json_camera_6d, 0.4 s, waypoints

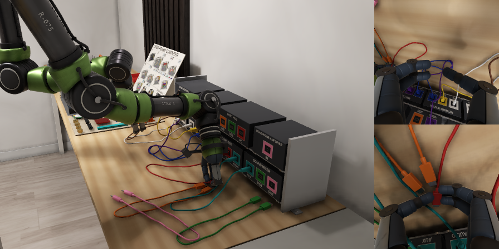R 76 178 1007, 5 93 37, -20 -35 91, 8, tips 0 -13 127, 12 11 130, -12 13 131. L -162 25 1129, 29 93 21, -36 -10 93, 20, tips 0 19 129, 12 -18 131, -12 -18 131. Base. Camera 1305, 0 -93 -36
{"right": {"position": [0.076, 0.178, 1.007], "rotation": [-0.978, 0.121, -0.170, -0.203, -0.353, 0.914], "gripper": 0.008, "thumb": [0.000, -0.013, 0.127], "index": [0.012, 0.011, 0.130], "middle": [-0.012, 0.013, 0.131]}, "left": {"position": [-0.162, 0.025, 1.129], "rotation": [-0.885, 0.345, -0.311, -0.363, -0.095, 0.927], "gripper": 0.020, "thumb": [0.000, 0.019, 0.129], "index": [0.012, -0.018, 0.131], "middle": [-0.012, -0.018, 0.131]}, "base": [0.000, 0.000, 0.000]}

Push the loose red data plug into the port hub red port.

{"right": {"position": [0.057, 0.140, 1.013], "rotation": [-0.966, 0.139, -0.219, -0.255, -0.352, 0.901], "gripper": 0.000, "thumb": [0.000, -0.002, 0.121], "index": [0.012, 0.002, 0.125], "middle": [-0.012, 0.002, 0.125]}, "left": {"position": [-0.162, 0.025, 1.129], "rotation": [-0.885, 0.346, -0.311, -0.363, -0.095, 0.927], "gripper": 0.020, "thumb": [0.000, 0.019, 0.129], "index": [0.012, -0.018, 0.131], "middle": [-0.012, -0.018, 0.131]}, "base": [0.000, 0.000, 0.000]}
